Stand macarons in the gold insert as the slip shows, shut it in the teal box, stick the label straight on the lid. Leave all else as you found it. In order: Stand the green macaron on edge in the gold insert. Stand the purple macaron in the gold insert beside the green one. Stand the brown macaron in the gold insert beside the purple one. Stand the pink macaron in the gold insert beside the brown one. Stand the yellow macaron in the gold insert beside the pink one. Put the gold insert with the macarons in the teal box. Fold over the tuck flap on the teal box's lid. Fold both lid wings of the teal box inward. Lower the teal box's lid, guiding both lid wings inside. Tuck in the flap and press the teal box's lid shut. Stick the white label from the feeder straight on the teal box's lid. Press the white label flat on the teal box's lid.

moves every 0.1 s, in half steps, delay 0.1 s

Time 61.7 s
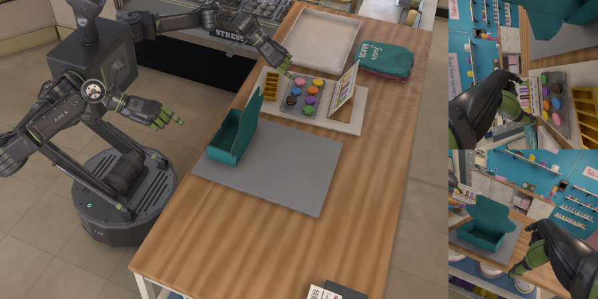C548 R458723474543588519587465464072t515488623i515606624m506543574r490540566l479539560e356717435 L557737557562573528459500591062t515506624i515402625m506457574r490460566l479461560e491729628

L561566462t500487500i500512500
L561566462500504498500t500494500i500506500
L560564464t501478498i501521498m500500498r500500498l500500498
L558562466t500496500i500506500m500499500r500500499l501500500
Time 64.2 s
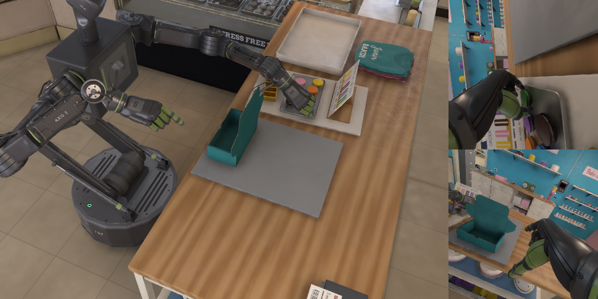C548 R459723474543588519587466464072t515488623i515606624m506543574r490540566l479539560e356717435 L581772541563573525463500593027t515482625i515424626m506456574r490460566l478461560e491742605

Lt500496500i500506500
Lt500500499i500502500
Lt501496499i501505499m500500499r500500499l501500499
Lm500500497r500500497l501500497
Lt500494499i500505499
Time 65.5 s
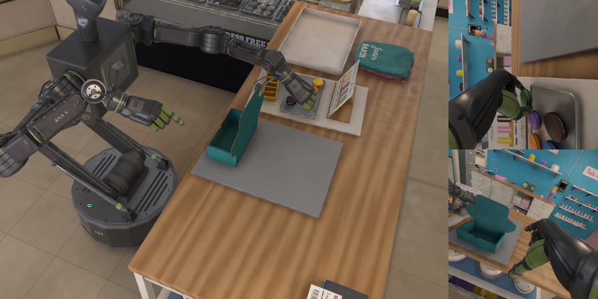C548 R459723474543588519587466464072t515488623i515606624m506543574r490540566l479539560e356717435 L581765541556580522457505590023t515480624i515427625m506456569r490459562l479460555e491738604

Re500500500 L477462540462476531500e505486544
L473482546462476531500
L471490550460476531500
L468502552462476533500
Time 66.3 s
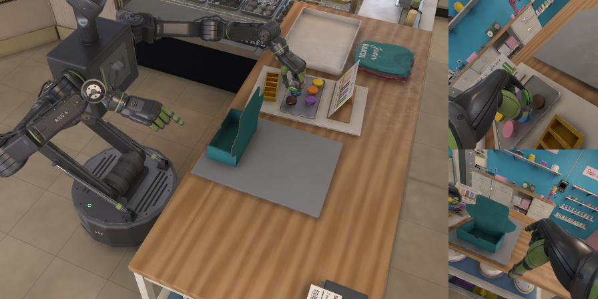C548 R459723474543588519587466464072t515488623i515606624m506543574r490540566l479539560e356717435 L568759558514598485424521562023t515480624i515427625m506456569r490459562l479460555e490742627

L466502553460476533500
L466502553462476531500
L464504553462476531500e467520571
L463504551462476533500
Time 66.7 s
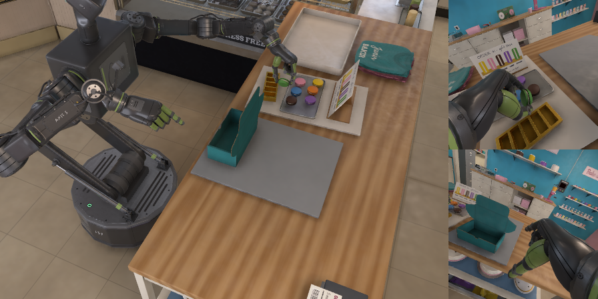C548 R459723474543588519587466464072t515488623i515606624m506543574r490540566l479539560e356717435 L559759569496589455409515539023t515480624i515427625m506456569r490459562l479460555e485748642

L465504549462478533500
L469506542466480528500
L478512530477486518500
L487514517489494509500
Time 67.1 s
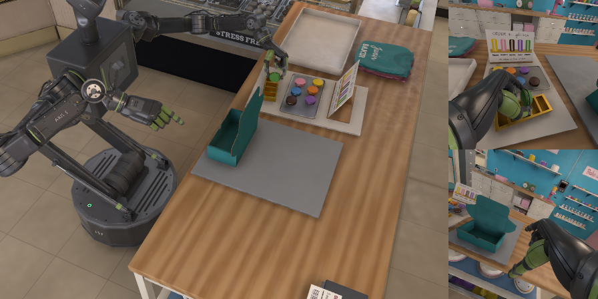C548 R459723474543588519587466464072t515488623i515606624m506543574r490540566l479539560e356717435 L553760577487574434403503522023t515480624i515427625m506456569r490459562l479460555e476752656

L492510507494498504500
L496504504
hold
L500498500
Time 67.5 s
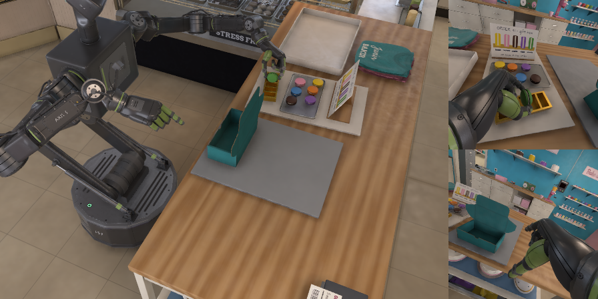C548 R459723474543588519587466464072t515488623i515606624m506543574r490540566l479539560e356717435 L551762579486569429402500519023t515480624i515427625m506456569r490459562l479460555e473754659

hold
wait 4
L498498498
hold
hold
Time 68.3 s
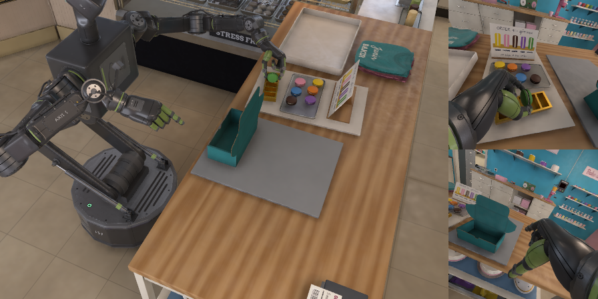C548 R459723474543588519587465464072t515488623i515606624m506543574r490540566l479539560e356717435 L551762579486569429402500519023t515480624i515427625m506456569r490459562l479460555e473754659

L500498500
hold
L497498490
L492500472
L487500455
L484500445
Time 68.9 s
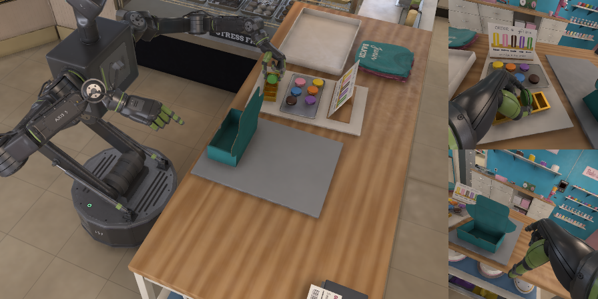C548 R459723474543588519587465464072t515488623i515606624m506543574r490540566l479539560e356717435 L550763576486569429402500519023t515480624i515427625m506456569r490459562l479460555e474754657

L486504445
L489508457
L492512472
L495518488
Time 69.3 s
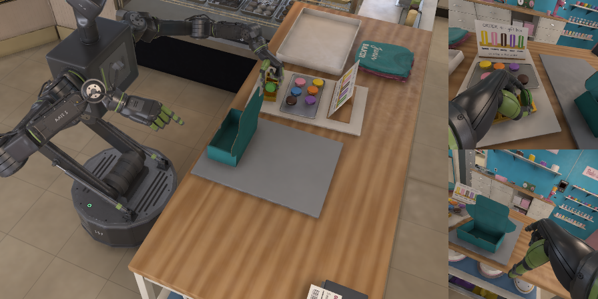C548 R459723474543588519587466464072t515488623i515606624m506543574r490540566l479539560e356717435 L548764565486569429402500519023t515480624i515427625m506456569r490459562l479460555e477756653

L498520498
L498520500
L498514502t500498500i501503500
Lt501500500i500501500
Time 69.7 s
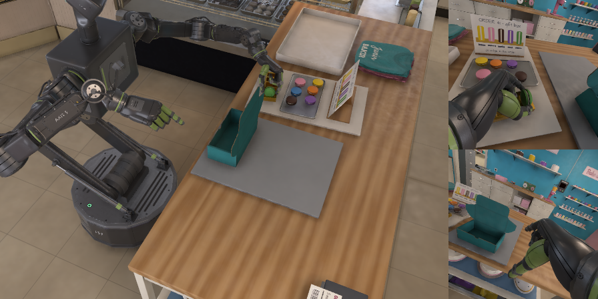C548 R459723474543588519587466464072t515488623i515606624m506543574r490540566l479539560e356717435 L547768564486569429402500519023t515480624i515427625m506456569r490459562l479460555e476758652

Lt500502500i500498500
Lt500504500i499496500
hold
Lt500502500i499496500
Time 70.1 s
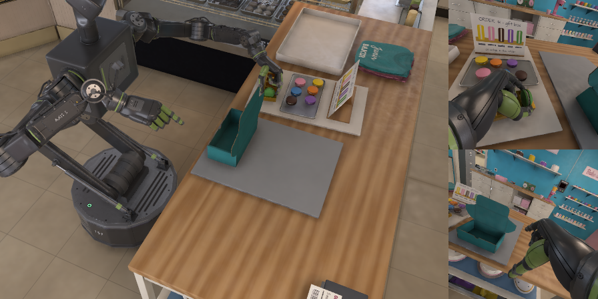C548 R458723474543588519587465464072t515488623i515606624m506543574r490540566l479539560e356717435 L547769564487569429402500519026t515483624i515426625m506456569r490459562l479460555e476758652

L500502500i499496500
Li500498500m500500501r500500501l500500501
Li500498500
Li500498500m500500501
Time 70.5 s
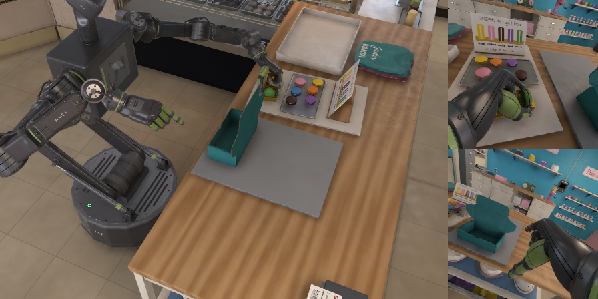C548 R459723474543588519587465464072t515488623i515606624m506543574r490540566l479539560e356717435 L547769564486569429402500519030t515484624i515422625m506456569r490459562l479460556e476758652

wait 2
L498472500506502498500t500503500i500496500m500500501r500500501l500501501
L500448498514506493500m500500503r500500502l500500501
L510438493525510484500i500498500m500500503l500500502
L521446490535512480500m500500503r500500502
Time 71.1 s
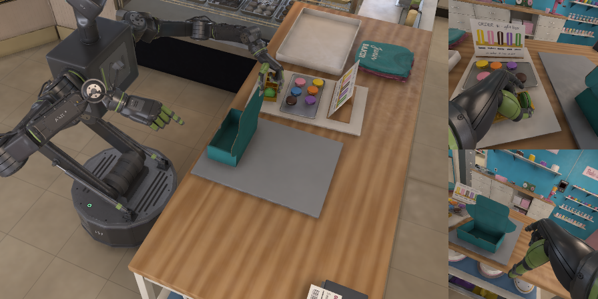C548 R459723474543588519587466464072t515488623i515606624m506543574r490540566l479539560e356717435 L547764564487573433402501521034t515486624i515418625m506457571r490459563l478460557e478756651

L531466488540514477500i500501500
L537488485542516477500
L539498483542518475500l500501501
L541502483542518473500r500500501
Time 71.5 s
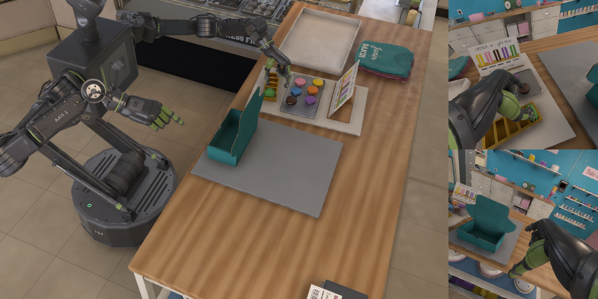C548 R459723474543588519587465464072t515488623i515606624m506543574r490540566l479539560e356717435 L554758562494590457406509533035t515487624i515419625m506457574r490459565l478460559e485748641

L541504483542516473500
L539504485542516475500l501500500
L539504485542516475500
L539504485542516475500e512470449
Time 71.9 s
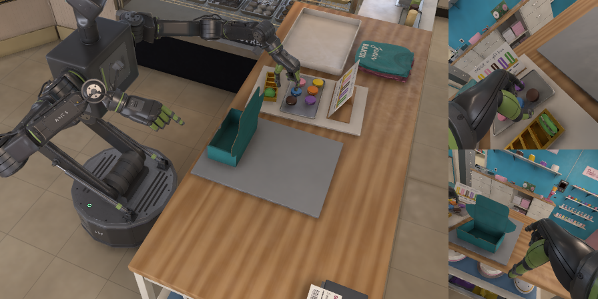C548 R459723474543588519587466464072t515488623i515606624m506543574r490540566l479539560e356717435 L564759559508599488414513549035t515487624i515419625m506457574r491459566l478461559e490742629

L539506483542516473500e510474449
L541506485542516473500e506482447
L539508485542516475500e504484446
L539508485542516475500
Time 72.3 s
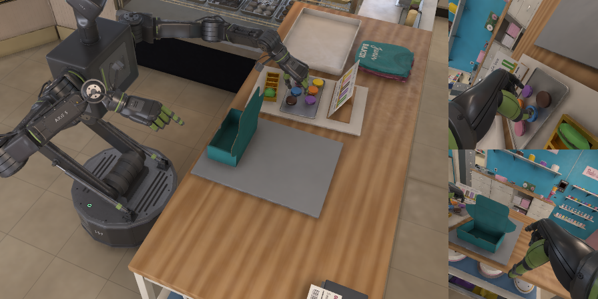C548 R459723474543588519587466464072t515488623i515606624m506543574r490540566l479539560e356717435 L574761557527595517423511563035t515487624i515419625m506457574r491459566l479461559e492736618

L537508487540516475500
L533508490536516477500
L524504492527512482500
L516502495517506489500
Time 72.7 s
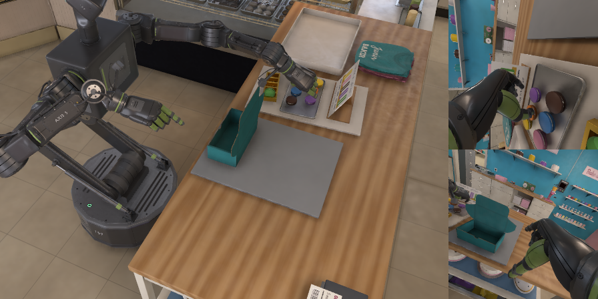C548 R459723474543588519587466464072t515488623i515606624m506543574r490540566l479539560e356717435 L583763555546580539433502574035t515487624i515419625m506457574r491459566l479461559e492734607

L508500499508502493500
hold
L500500504
L500500504500502500500
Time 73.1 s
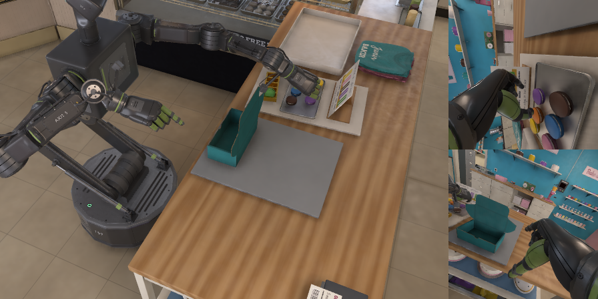C548 R459723474543588519587466464072t515488623i515606624m506543574r490540566l479539560e356717435 L585763554552573544435500576035t515487624i515419625m506457574r491459566l479461559e492734604

hold
L498498502500500500500
hold
L498508502
L500522502
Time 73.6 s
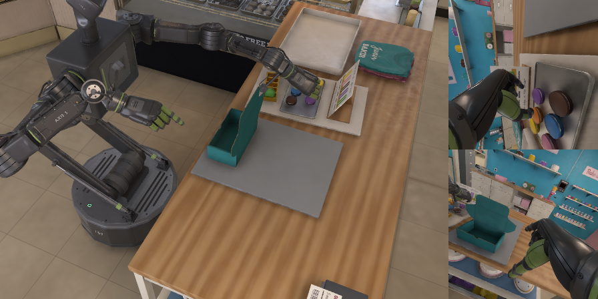C548 R459723474543588519587466464072t515488623i515606624m506543574r490540566l479539560e356717435 L586763554552573544435500576035t515487624i515419625m506457574r491459566l479461559e492734604

L500530504
L500530504
L498526504
L498520504
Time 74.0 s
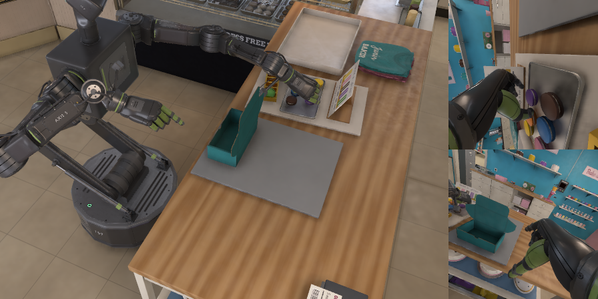C548 R459723474543588519587466464072t515488623i515606624m506543574r490540566l479539560e356717435 L586768554552573544435500576035t515487624i515419625m506457574r491459566l479461559e491737604

L498510502
hold
Li501500500
L500500502t500495500i501505500
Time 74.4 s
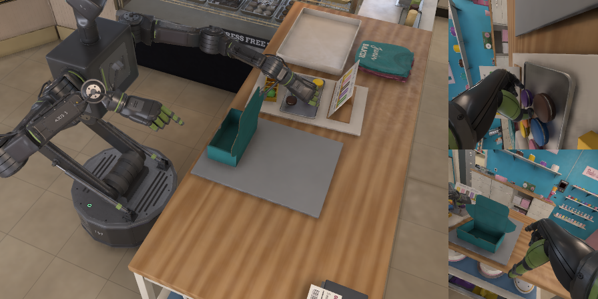C548 R458723474543588519587465464072t515488623i515606624m506543574r490540566l479539560e356717435 L586772555552573544435500576035t515487624i514419625m506457574r491459566l479461559e491739604

hold
Lt500495500
Lt500496500i500505500
Lt500496500i500505500
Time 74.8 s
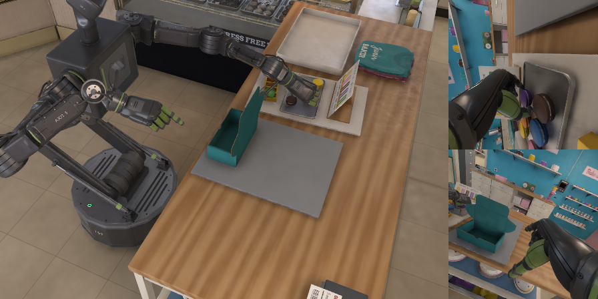C548 R459723474543588519587466464072t515488623i515606624m506543574r490540566l479539560e356717435 L586772555552573544435500576027t515482624i515424625m506457574r491459566l479461559e491739604

Lt500496500i500505500
Lt501500500i500501500
Lt500496499i500504499m500500499r500500498l500500499
Lm500500497r499500497l500500498
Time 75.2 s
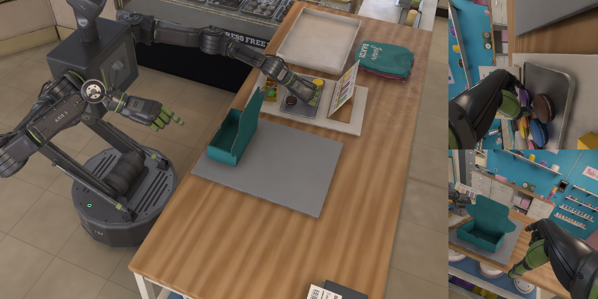C548 R459723474543588519587466464072t515488623i515606624m506543574r490540566l479539560e356717435 L586772554552573544435500576025t515481625i515426626m506457574r491459566l479461559e491739604

Lt500495499i501505499l500500497
Lm500500497r500500497
Lm500500497l500499498
Li500504500r500499498
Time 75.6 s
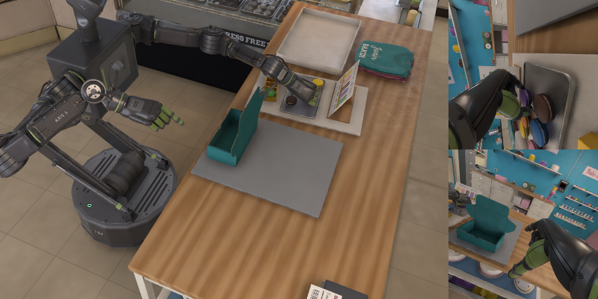C548 R459723474543588519587466464072t515488623i515606624m506543574r490540566l479539560e356717435 L586772555552573544435500576024t515480624i516427625m506456570r490459562l479461556e491739604

hold
hold
hold
L498498504
hold
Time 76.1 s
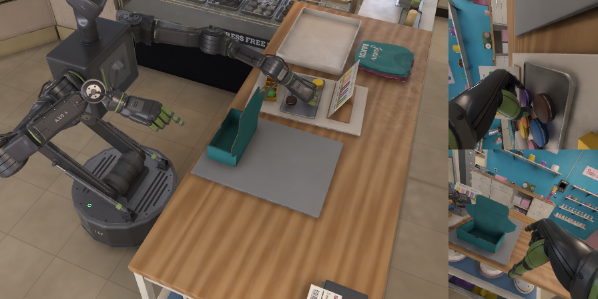C548 R459723474543588519587466464072t515488623i515606624m506543574r490540566l479539560e356717435 L586772555552573544435500576024t515480624i515427626m506456568r490459561l478460555e491739604

hold
hold
L500474502492496505500
L498448504483494509500
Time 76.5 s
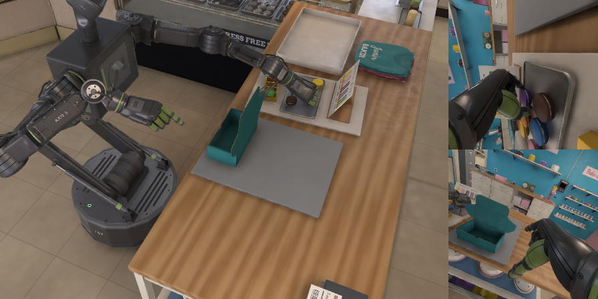C548 R459723474543588519587466464072t515488623i515606624m506543574r490540566l479539560e356717435 L586772555551574544435500576024t515480624i515427626m506456568r490459561l478460555e491739604

L491432511471490516500
L481434519463486521500
L474450526460484523500
L470472530458484525500e504494552
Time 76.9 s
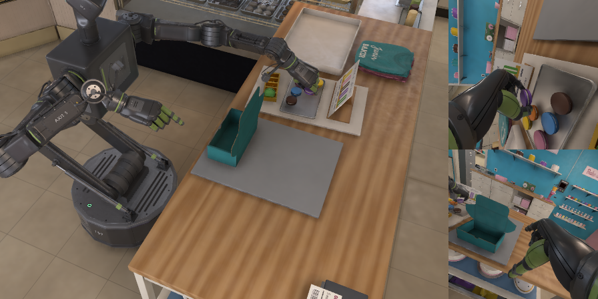C548 R458723474543588519587466464072t515488623i515606624m506543574r490540566l479539560e356717435 L583759557538588529428508569024t515480624i515427626m506456568r490459561l478460555e492733607

L466486534458484525500
L462488535458484525500
L460492535460484525500
L459494537460484525500
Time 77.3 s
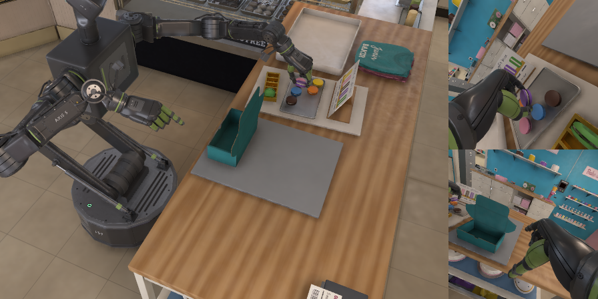C548 R459723474543588519587466464072t515488623i515606624m506543574r490540566l479539560e356717435 L575757562519598503419514556024t515480624i515427626m506456568r490459561l478460555e492735620

L459494537458484525500
L459492537458482525500
L460494535458484525500
L458494535458484525500
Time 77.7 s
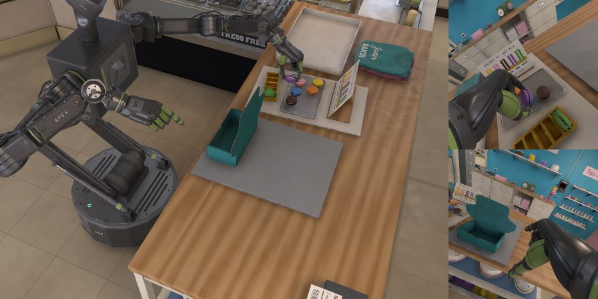C548 R459723474543588519587466464072t515488623i515606624m506543574r490540566l479539560e356717435 L565755569502596474410513541024t515480624i515427626m506456568r490459561l478460555e489741634

L458496535460484525500e470524564
L460496535460484525500e466520565
L460498533458484525500
L462502529462486523500
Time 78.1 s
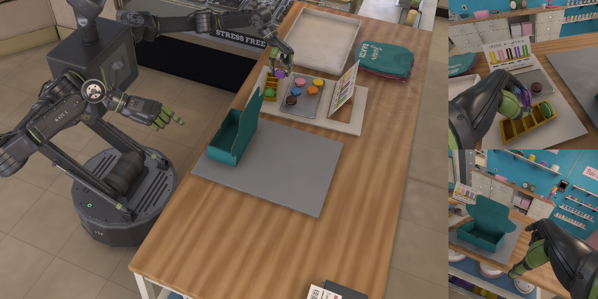C548 R459723474543588519587466464072t515488623i515606624m506543574r490540566l479539560e356717435 L556754575491583445404506526024t515480624i515427626m506456568r490459561l478460555e482747648

L470514524471490516500
L479526516483494509500
L490532507492498505500
L496530502
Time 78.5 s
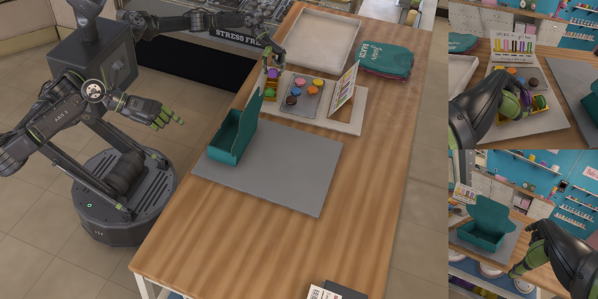C548 R459723474543588519587465464072t515488623i515606624m506543574r490540566l479539560e356717435 L550758579487570430402500519024t515480624i515427626m506456568r490459561l478460555e475751658

L500520500
L498510500
hold
hold
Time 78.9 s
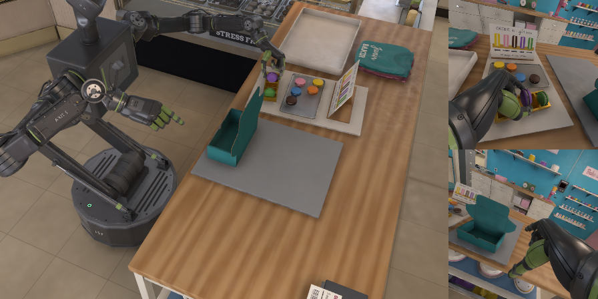C548 R459723474543588519587466464072t515488623i515606624m506543574r490540566l479539560e356717435 L550762579486569429402500519024t515480624i515427626m506456568r490459561l478460555e473753659

hold
L500498500
L500498496
L497500482
L494504466
L491510463
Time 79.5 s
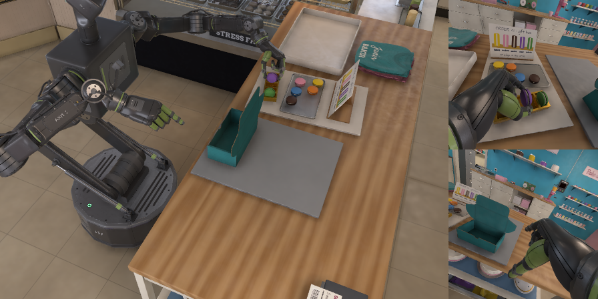C548 R459723474543588519587465464072t515488623i515606624m506543574r490540566l479539560e356717435 L550762578486570429402500519024t515480624i515427626m506456568r490459561l478460555e474754658

L494514470
L497518484
L498518496
L498518502
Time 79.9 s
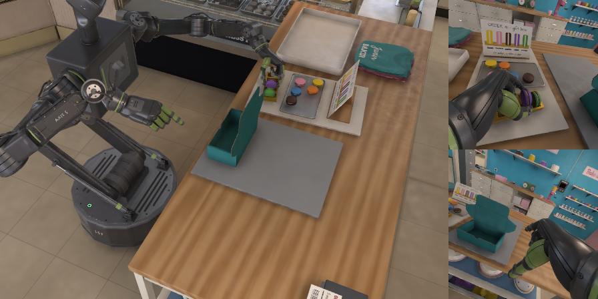C548 R459723474543588519587466464072t515488623i515606624m506543574r490540566l479539560e356717435 L549765571486570430402500519024t515480624i515427626m506456568r490459561l478460555e475756656

L498516502t500497500i500504499
L498510500t500499500i500501500
Lt500501500i500499500
Lt500503500i500496500
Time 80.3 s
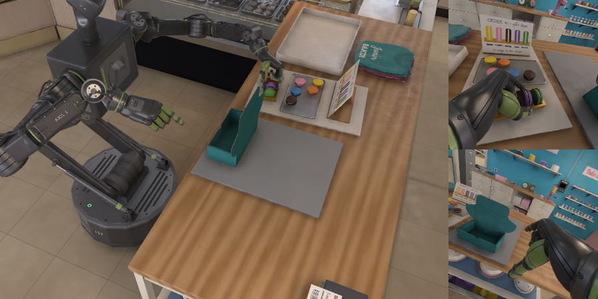C548 R459723474543588519587465464072t515488623i515606624m506543574r490540566l479539560e356717435 L549769571487569429402500519025t515481624i515427625m506456568r490459561l478460555e474757656

Lt500503500i500496500
hold
hold
L500498500i500498500m500500502r500500502l500500501
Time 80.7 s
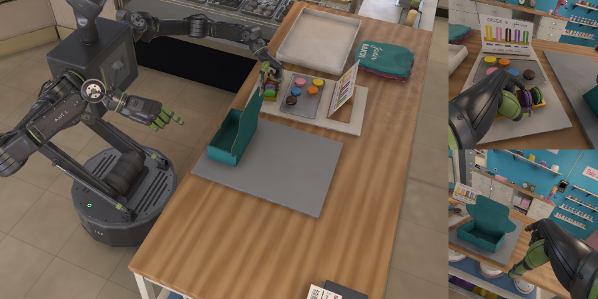C548 R459723474543588519587465464072t515488623i515606624m506543574r490540566l479539560e356717435 L549769571486570430402500519029t515484624i515423625m506456568r490459561l478460555e474757656

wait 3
Lm500500501r500501501l500501501
Lm500500502l500500501
Li500501500m500500503r500500502l500500502
Lr500500502
Lm500500502l501500501
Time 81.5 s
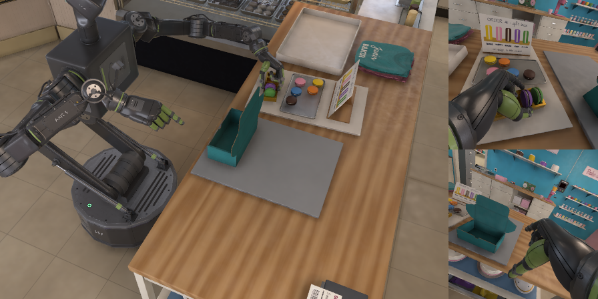C548 R459723474543588519587466464072t515488623i515606624m506543574r490540566l479539560e356717435 L549769571486570429402500519030t515484624i515422625m506457573r490459564l478460558e474757656

hold
L500498498l501501501
hold
L498498500
hold
L498484500504500498500t501503500i500497500
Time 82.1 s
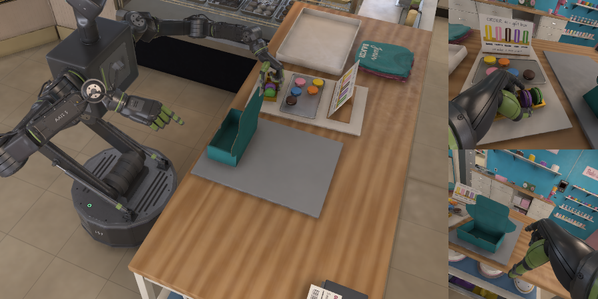C548 R459723474543588519587466464072t515488623i515606624m506543574r490540566l479539560e356717435 L549769571486570430402500519030t515484624i515422625m506457574r490460566l479461559e474757656

L498460500510502495500
L502444494517506491500t500502500
L509444485529510484500
L515458481539514479500
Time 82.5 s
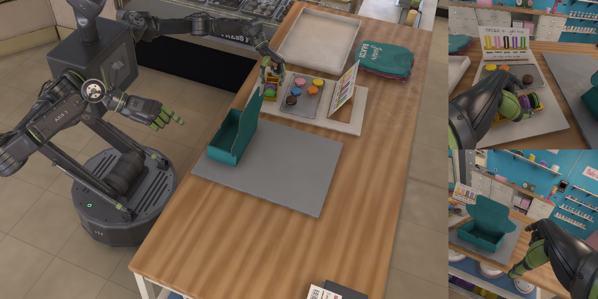C548 R459723474543588519587465464072t515488623i515606624m506543574r490540566l479539560e356717435 L549761570488577437403503522034t515487624i515420625m506457574r490460566l479461559e477754654

L515478479543514479500
L514492477542514477500
L516500477542516477500
L516502475542516477500
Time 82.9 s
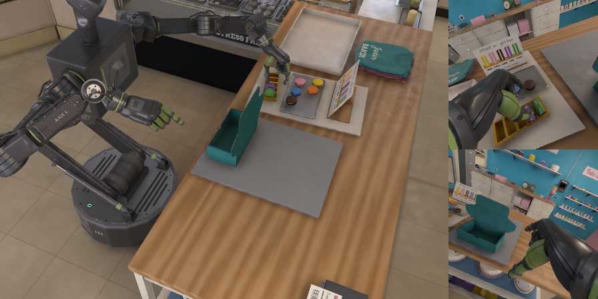C548 R459723474543588519587466464072t515488623i515606624m506543574r490540566l479539560e356717435 L553758567496592461406510533034t515487624i515419625m506457574r490460566l479461559e484747645

L516504475544514477500
L516504475544514475500
L516506475542516475500e517474457
L516506475542516477500
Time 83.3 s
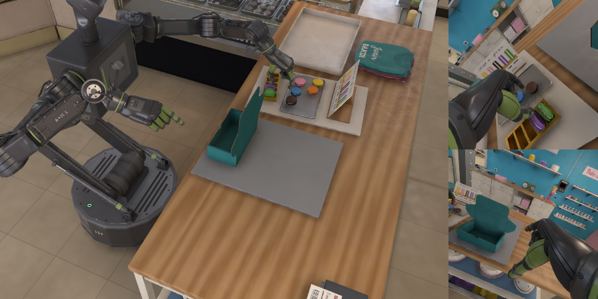C548 R459723474543588519587466464072t515488623i515606624m506543574r490540566l479539560e356717435 L558760562512599497414512549034t515487624i515419625m506457574r490460566l479461559e488742634

L516506477542514477500
L516508477542514475500
L516508477542514475500
L516508477542514477500
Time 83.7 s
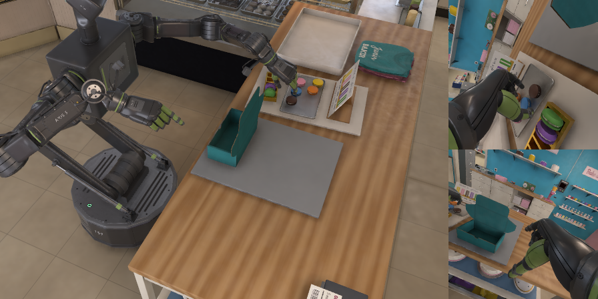C548 R459723474543588519587466464072t515488623i515606624m506543574r490540566l479539560e356717435 L562761559528593522421509560034t515487624i515419625m506457574r490460566l479461559e491738625

L515508479540514477500
L513506483533512482500
L507504489523508488500
L504502496512504493500
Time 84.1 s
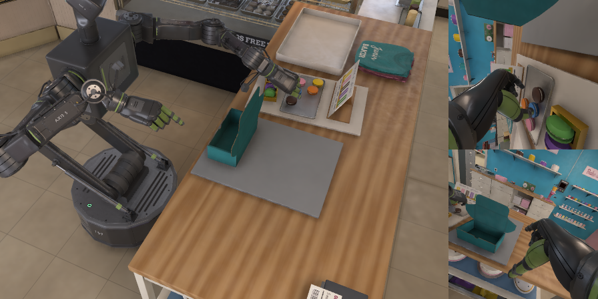C548 R459723474543588519587466464072t515488623i515606624m506543574r490540566l479539560e356717435 L567763554546576545429501570034t515487624i515419625m506457574r490460566l479461559e492737616

L502500500506502496500
hold
hold
hold
L498510502
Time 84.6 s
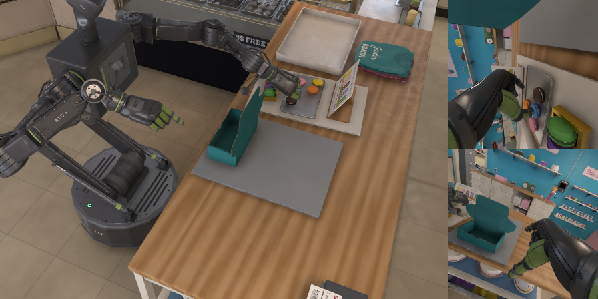C548 R459723474543588519587466464072t515488623i515606624m506543574r490540566l479539560e356717435 L568763554549573548430500571034t515487624i515419625m506457574r490460566l479461559e492737614

L498522500
L498528500
L496528502
L496524502
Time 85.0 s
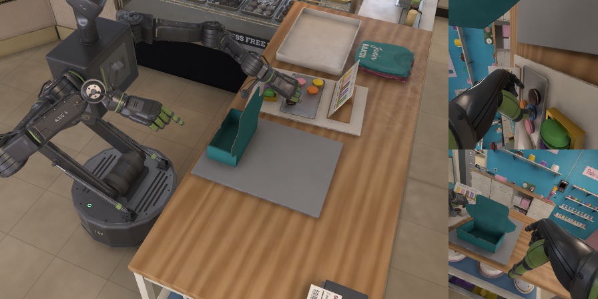C548 R459723474543588519587466464072t515488623i515606624m506543574r490540566l479539560e356717435 L567767554549573548430500571034t515487624i515419625m506457574r490460566l479461559e492739614

L498520502
L500510502
hold
hold
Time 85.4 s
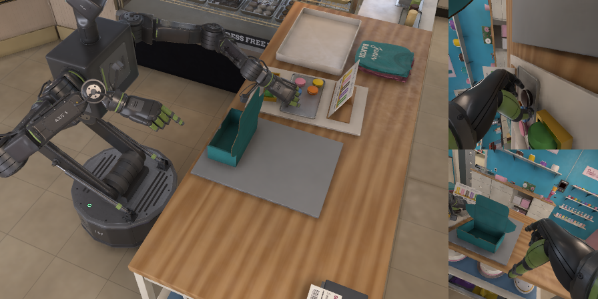C548 R459723474543588519587466464072t515488623i515606624m506543574r490540566l479539560e356717435 L567772554549573548430500571034t515487624i515419625m506457574r490460566l479461559e491741615

Lt501494500i500505500
hold
L498498502i500505500
Lt500496500i500505500
Lt500497500i500505500
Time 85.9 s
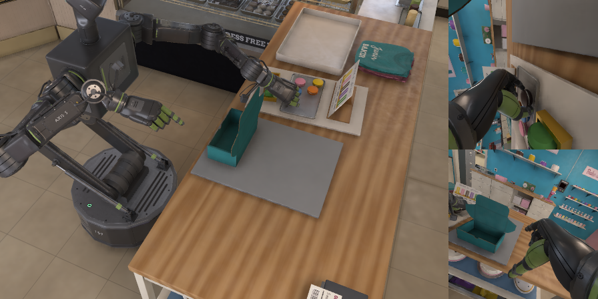C548 R459723474543588519587466464072t515488623i515606624m506543574r490540566l479539560e356717435 L567772554548573548430500571027t515482624i515424626m506457574r490460566l479461559e491741615

Lt500501500i500502500
Lt500497499i500504499m500500499l500500499
Lm500500497r500500497l500500498
Lt500494499i500504499l500500497
